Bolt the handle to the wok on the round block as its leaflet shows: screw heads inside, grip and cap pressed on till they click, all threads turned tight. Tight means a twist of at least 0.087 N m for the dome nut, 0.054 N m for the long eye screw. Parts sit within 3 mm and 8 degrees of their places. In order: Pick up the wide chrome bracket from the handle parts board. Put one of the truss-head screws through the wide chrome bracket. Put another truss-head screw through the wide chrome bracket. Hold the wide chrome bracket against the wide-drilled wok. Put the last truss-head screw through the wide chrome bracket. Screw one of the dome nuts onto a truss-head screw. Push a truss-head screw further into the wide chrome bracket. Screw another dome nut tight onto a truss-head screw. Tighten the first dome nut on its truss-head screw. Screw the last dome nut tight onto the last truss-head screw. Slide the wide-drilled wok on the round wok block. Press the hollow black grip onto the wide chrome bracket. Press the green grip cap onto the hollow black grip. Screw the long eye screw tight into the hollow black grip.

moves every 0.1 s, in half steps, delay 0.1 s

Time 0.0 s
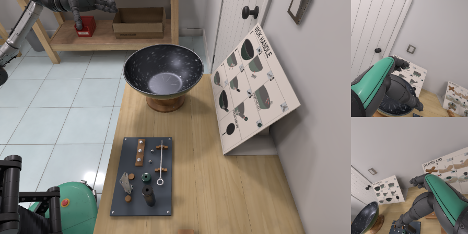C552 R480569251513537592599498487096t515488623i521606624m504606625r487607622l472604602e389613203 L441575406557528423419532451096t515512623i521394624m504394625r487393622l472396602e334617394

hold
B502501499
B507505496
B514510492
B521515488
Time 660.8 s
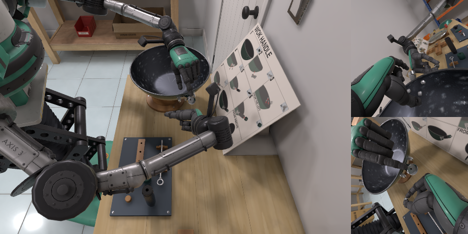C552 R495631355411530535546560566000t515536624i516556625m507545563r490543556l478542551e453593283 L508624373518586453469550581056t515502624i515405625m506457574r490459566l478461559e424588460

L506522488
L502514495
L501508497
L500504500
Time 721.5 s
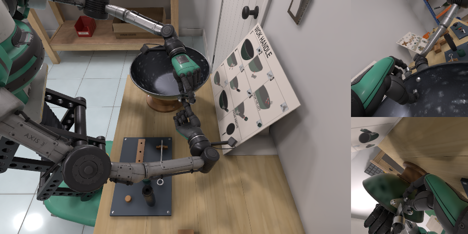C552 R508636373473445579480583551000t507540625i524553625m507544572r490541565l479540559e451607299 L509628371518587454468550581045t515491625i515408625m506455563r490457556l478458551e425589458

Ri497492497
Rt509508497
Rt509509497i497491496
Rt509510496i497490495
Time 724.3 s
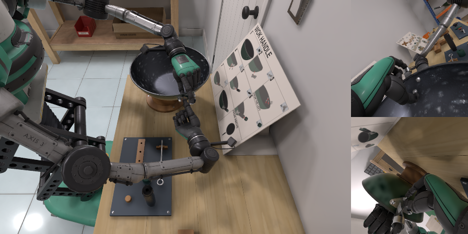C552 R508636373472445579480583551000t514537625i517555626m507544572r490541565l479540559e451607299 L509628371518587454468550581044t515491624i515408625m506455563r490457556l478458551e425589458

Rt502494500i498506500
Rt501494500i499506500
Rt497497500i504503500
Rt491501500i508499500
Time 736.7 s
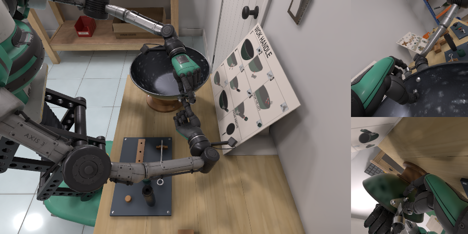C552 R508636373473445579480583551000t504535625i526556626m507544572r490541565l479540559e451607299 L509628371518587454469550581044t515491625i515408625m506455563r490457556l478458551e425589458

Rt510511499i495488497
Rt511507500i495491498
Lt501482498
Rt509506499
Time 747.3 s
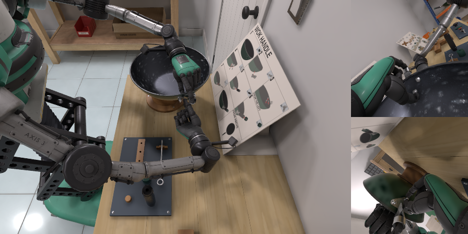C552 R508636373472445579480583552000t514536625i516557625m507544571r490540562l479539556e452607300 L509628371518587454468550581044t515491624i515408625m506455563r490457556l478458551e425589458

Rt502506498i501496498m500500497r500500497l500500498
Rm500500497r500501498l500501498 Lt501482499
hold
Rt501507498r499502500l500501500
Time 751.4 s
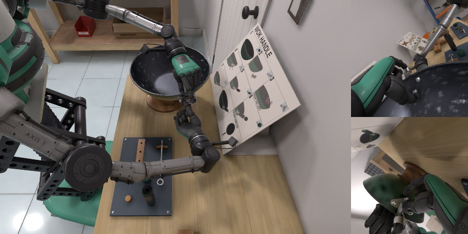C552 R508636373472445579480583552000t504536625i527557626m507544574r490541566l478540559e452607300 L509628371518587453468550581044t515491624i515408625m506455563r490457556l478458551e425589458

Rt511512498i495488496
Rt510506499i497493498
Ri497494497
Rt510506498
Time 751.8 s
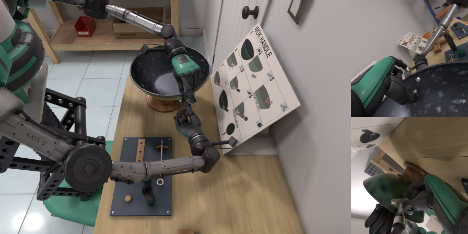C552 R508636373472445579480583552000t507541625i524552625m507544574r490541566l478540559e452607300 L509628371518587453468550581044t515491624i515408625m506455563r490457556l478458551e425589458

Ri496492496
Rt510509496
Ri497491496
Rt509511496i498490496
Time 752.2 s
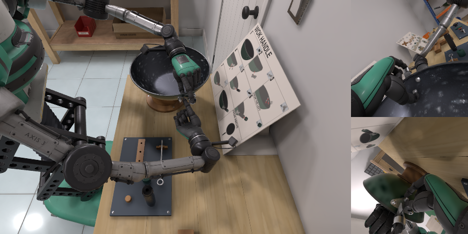C552 R508636373472445579480583551000t511537625i519555625m507544574r490541566l478540559e452607300 L509628371518587453468550581044t515491624i515408625m506455563r490457556l478458551e425589458

Rt508512496
hold
Rt503498500i499504500
Rt502495500i499507500
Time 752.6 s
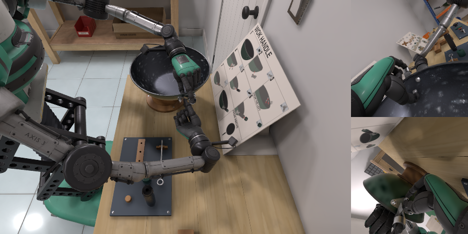C552 R508636373472445579480583552000t515536625i516556625m507544574r490541566l478540559e452607300 L509628371518587453468550581044t515491624i515408625m506455563r490457556l478458551e425589458

Rt500495500
Rt496497499i504503500
Rt490501500i508499500
Rt488504500i511496500
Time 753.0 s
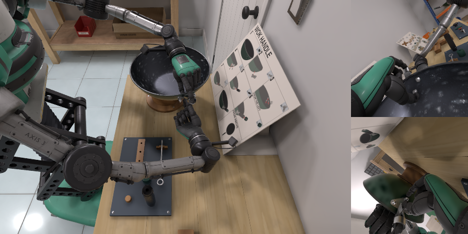C552 R509636373472445579480583551006t514532624i518562625m507544574r490541566l478540559e452607300 L509628371518587453468550581044t515491624i515408625m506455563r490457556l478458551e425589458

Rt491505500i508494500
Rt498506500i502493499
Rt505510499i496489498
Rt510512498i494488496
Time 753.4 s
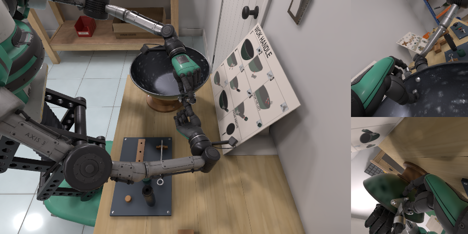C552 R508636373472445579480583552000t505538624i526555625m507544574r490541566l478540559e452607300 L509628371518587453468550581044t515491624i515408625m506455563r490457556l478458551e425589458

Rt511507499i496493498
hold
hold
Rt509507498i497493497
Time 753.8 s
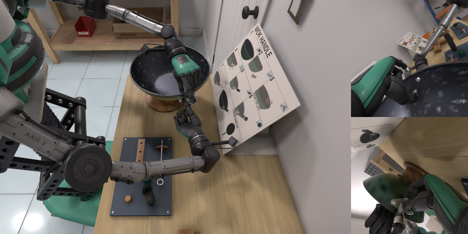C552 R508636373472445579480583551000t508540625i523553625m507544574r490541566l478540559e452607300 L509628371518587453468550581044t515491624i515408625m506455563r490457556l478458551e425589458

Rt509508497i496492496
Rt509509496
Rt509511496i497491496
Rt509512496i499490496
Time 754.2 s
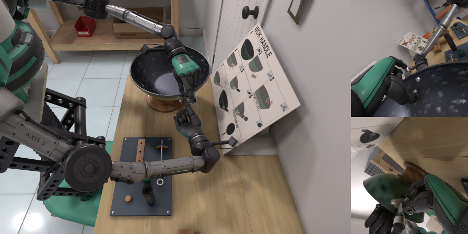C552 R508636373472445579480583551000t511537625i519555625m507544574r490541566l478540559e452607300 L509628371518587453468550581044t515491624i515408625m506455563r490457556l478458551e425589458

hold
Rt504499500i499503501
Rt502496500i499506501
Rt502495499i499506500
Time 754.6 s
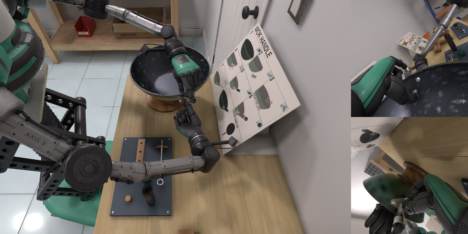C552 R508636373472445579480583552001t515535625i516557626m507544574r490541566l478540559e452607300 L509628371518587453468550581044t515491624i515408625m506455563r490457556l478458551e425589458

Rt498497500i502504500
Rt493499500i507501500
Rt488503500i510497500
Rt489505500i510495500
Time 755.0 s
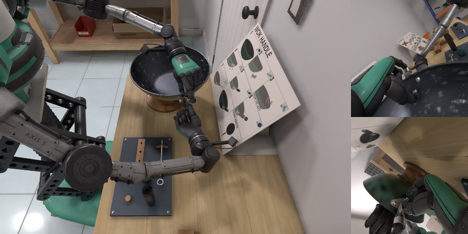C552 R509636373473445579480583551006t514532625i518562626m507544574r490541566l478540559e452607300 L509628371518587453468550581044t515491624i515408625m506455563r490457556l478458551e425589458

Rt495506500i504493499
Rt503508499i498491498
Rt509511498i494488496
Rt511507499i495491497
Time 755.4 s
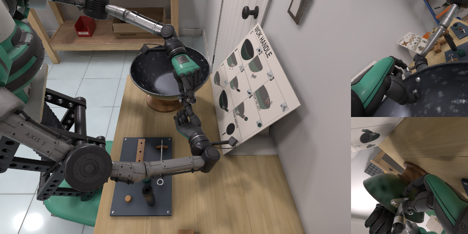C552 R508636373472445579480583552000t506540624i525553625m507544574r490541566l478540559e452607300 L509628371518587453468550581044t515491624i515408625m506455563r490457556l478458551e425589458

Ri497494498
Rt510506499
Rt509507498i497493497
Rt509508497
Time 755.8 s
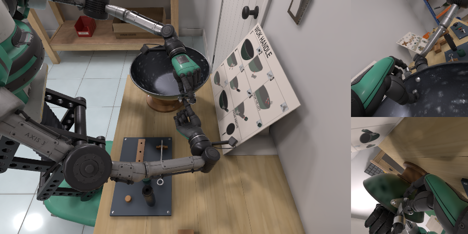C552 R508636373472445579480583551000t509539625i523554625m507544574r490541566l478540559e452607300 L509628371518587453468550581044t515491624i515408625m506455563r490457556l478458551e425589458

Rt509509496i496491496
Rt509510496
Rt509511496
Rt508513496 Lt502482499
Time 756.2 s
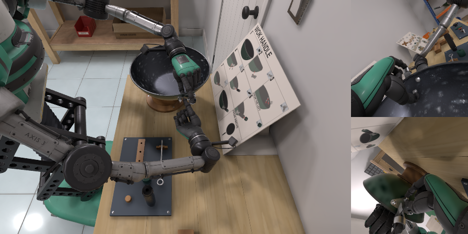C552 R508636373472445579480583551000t512536624i517555625m507544574r490541566l478540559e452607300 L509628371518587453468550581044t515491624i515408625m506455563r490457556l478458551e425589458

Rt504500500i499503500
Rt503497500i498505500
Rt503495500i498507500
Rt500496500i500505500 Lt502482498
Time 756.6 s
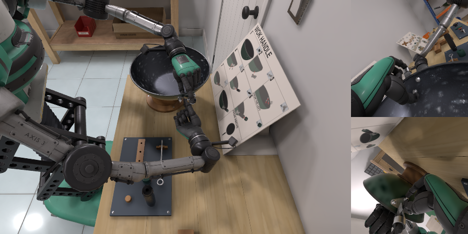C552 R508636373472445579480583552002t515534625i516558625m507544574r490541566l478540559e452607300 L509628371518587453468550581044t515491625i515408625m506455563r490457556l478458551e425589458

Rt495498500i505502500
Rt490502500i509498500
Rt487504500i510495500
Rt492505500i507494500
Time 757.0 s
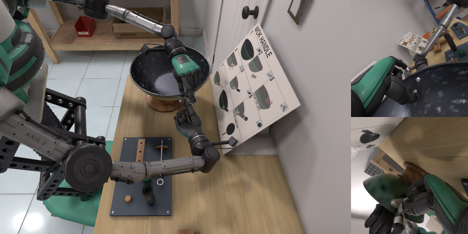C552 R509636373472445579480583551004t510534624i522561625m507544574r490541566l478540559e452607300 L509628371518587453468550581044t515491625i515408625m506455563r490457556l478458551e425589458

Rt500507500i501492499
Rt507510499i496489498
Rt510512498i494488496
Rt510506499i496493498
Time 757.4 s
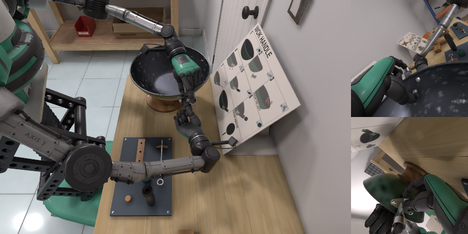C552 R508636373472445579480583552000t506540625i525553625m507544574r490541566l478540559e452607300 L509628371518587454468550581044t515491624i515408625m506455563r490457556l478458551e425589458

Rt510506499
Rt510506498i497494497
Rt510508497i497493496
Ri497492496
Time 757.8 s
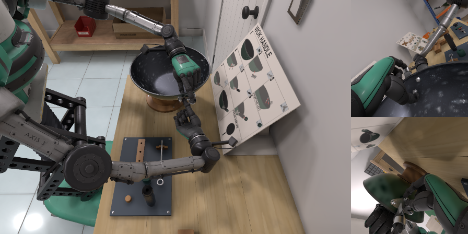C552 R508636373472445579480583551000t509539625i522553626m507544574r490541566l478540559e452607300 L509628371518587454468550581044t515491624i515408625m506455563r490457556l478458551e425589458

Rt509510496i497491496
Rt509511496
hold
Rt508513496 Lt501482498
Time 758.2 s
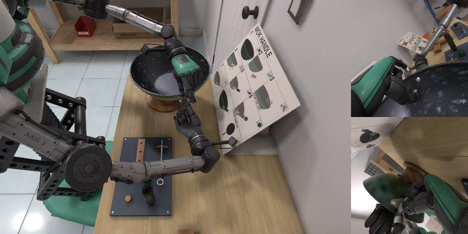C552 R508636373472445579480583551000t512536625i517555625m507544574r490541566l478540559e452607300 L509628371518587453468550581044t515491624i515408625m506455563r490457556l478458551e425589458

Rt504498500i499504501
Rt503495500i498507501
hold
Rt497497500i502504500
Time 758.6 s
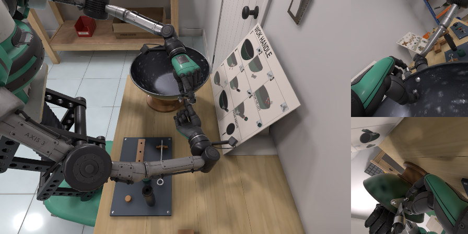C552 R508636373472445579480583552003t515534625i516558626m507544574r490541566l478540559e452607300 L509628371518587453468550581044t515491624i515408625m506455563r490457556l478458551e425589458

Rt492500500i508500500
Rt489503500i511496500
Rt490505500i509495500
Rt496506500i503493499
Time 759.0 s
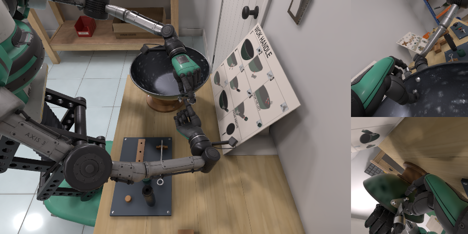C552 R509636373472445579480583551003t507535624i525560626m507544574r490541566l478540559e452607300 L509628371518587453468550581044t515491624i515408625m506455563r490457556l478458551e425589458

Rt504509499i497490497
Rt509512498i494488496
Rt511507499i495492497
Ri497494498
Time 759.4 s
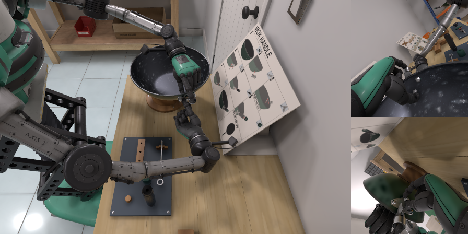C552 R508636373472445579480583552000t506541624i524552625m507544574r490541566l478540559e452607300 L509628371518587453468550581044t515491624i515408625m506455563r490457556l478458551e425589458

Rt510506499i497493498
Rt510508498i497493497
Rt510508497i497492496
Rt510509497i497491496
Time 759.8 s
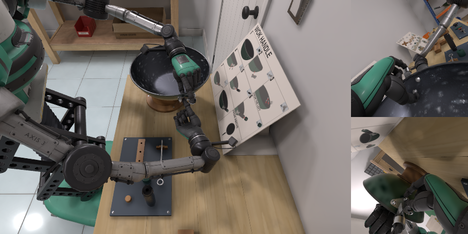C552 R508636373472445579480583551000t508539625i521554626m507544574r490541566l478540559e452607300 L509628371518587454468550581044t515491624i515408625m506455563r490457556l478458551e425589458

Rt510510496
Rt510510496
hold
Rt506496501i498503501
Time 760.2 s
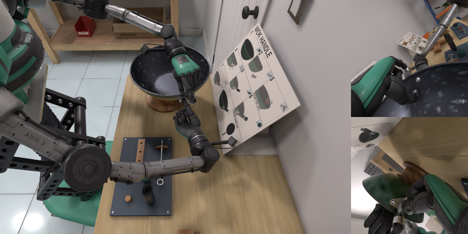C552 R508636373472445579480583551000t510539623i517555625m507544574r490541566l478540559e452607300 L509628371518587454468550581044t514490624i514408625m506455563r490457556l478458551e425589458

Rt506493501i498506500
Rt506492501i498507500
Rt502495500i501505500
Rt495499500i506502500
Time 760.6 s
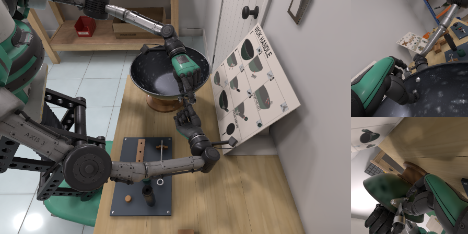C552 R509636373472445579480583551006t515532624i516561625m507544574r490541566l478540559e452607300 L509628371518587453468550581044t515491624i514408625m506455563r490457556l478458551e425589458

Rt490502500i510498500
Rt489505500i510495500
Rt493505500i505494500
Rt501508500i499491499
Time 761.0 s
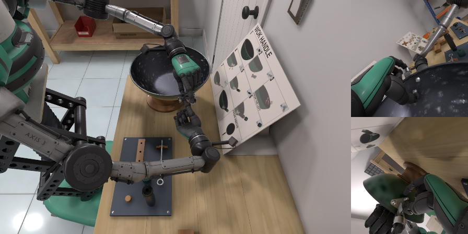C552 R509636373472445579480583551001t505535624i526559626m507544574r490541566l478540559e452607300 L509628371518587454468550581044t515491624i514408625m506455563r490457556l478458551e425589458

Rt508511499i495488497
Rt510512498i495488496
Rt510506499i497494497
hold
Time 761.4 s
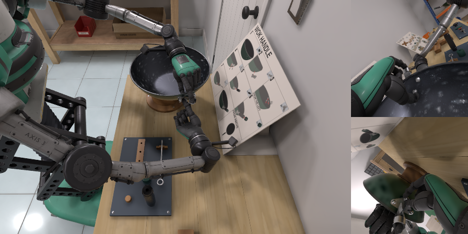C552 R508636373472445579480583552000t507541624i524552625m507544574r490541566l478540559e452607300 L509628371518587454468550581044t515491624i514408625m506455563r490457556l478458551e425589458

Rt510506498i497494497
Ri496493497
Rt510508497
Rt511509496i497491496
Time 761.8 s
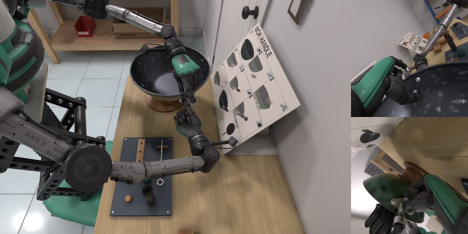C552 R509636373472445579480583552000t508539624i520554625m507544574r490541566l478540559e452607300 L509628371518587453468550581044t515491624i514408625m506455563r490457556l478458551e425589458

Ri498491496
hold
Rt510512497
Rt506497501i497505501
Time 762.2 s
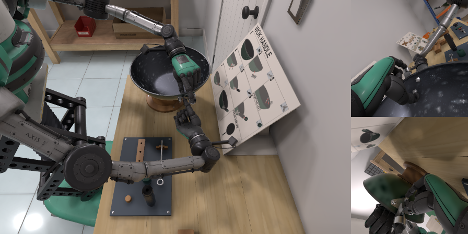C552 R508636373472445579480583551000t510537624i518555625m507544574r490541566l478540559e452607300 L509628371518587453468550581044t515490624i514408625m506455563r490457556l478458551e425589458

Rt506494501i497507501
Rt505494500i499507500
Rt498497500i504503500
Rt491501500i508499500
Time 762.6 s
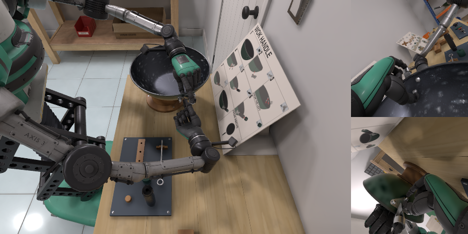C552 R508636373472445579480583551006t515532624i517562625m507544574r490541566l478540559e452607300 L509628371518587454468550581044t515491624i514408625m506455563r490457556l478458551e425589458

Rt488504500i510496500
Rt491505500i507494500
Rt498506500i502493499
Rt506510499i497490497
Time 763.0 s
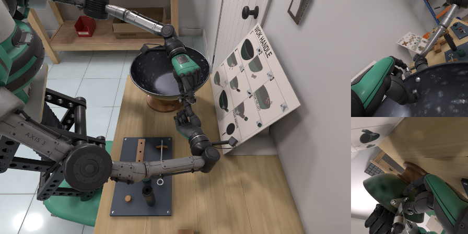C552 R508636373472445579480583552000t504537625i526556626m507544574r490541566l478540559e452607300 L509628371518587454468550581044t515491624i514408625m506455563r490457556l478458551e425589458

Rt510512498i495488496
Rt511507499i496492498
hold
Rt510507498i497493497
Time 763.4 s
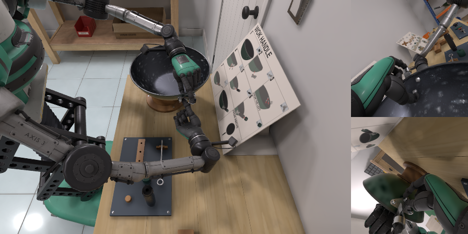C552 R508636373472445579480583551000t508539625i523553626m507544574r490541566l478540559e452607300 L509628371518587454468550581044t515491624i514408625m506455563r490457556l478458551e425589458

Ri497492496
Rt510509497i496492496
Rt510510496
Ri497491496
Rt511511496
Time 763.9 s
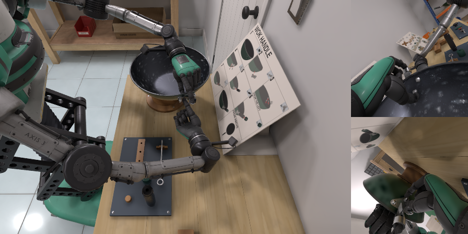C552 R508636373472445579480583551000t509538624i519555625m507544574r490541566l478540559e452607300 L509628371518587453468550581044t515491624i514408625m506455563r490457556l478458551e425589458

hold
Rt507498500i499503500
Rt506495500i499506500
Rt505494500i499507500
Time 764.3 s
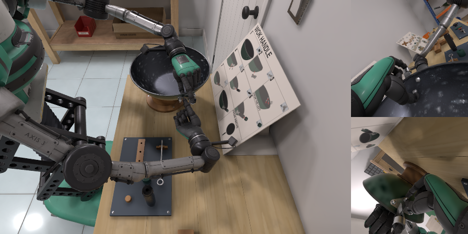C552 R508636373472445579480583552000t512535624i516557625m507544574r490541566l478540559e452607300 L509628371518587454468550581044t515491624i514408625m506455563r490457556l478458551e425589458

Rt500496500i502504500
Rt493499500i507501500
Rt489503500i510497500
Rt488505500i509495500
